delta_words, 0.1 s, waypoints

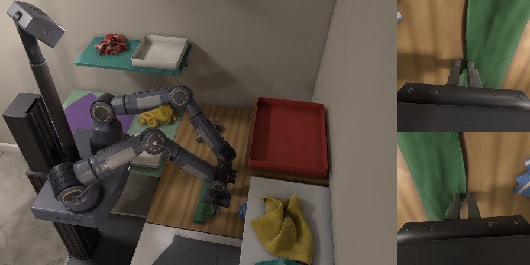R 47 1388 925, -6 100 1, 97 6 -22, 13. L 79 1388 1051, -5 100 1, -97 -5 22, 13. Base. Camera 2154, -1 70 72, 100 2 0

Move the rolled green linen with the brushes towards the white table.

R right 5 down 1 near 6 tipaway 0 open 3 L right 7 near 2 tipleft 1 open 3 B500500500
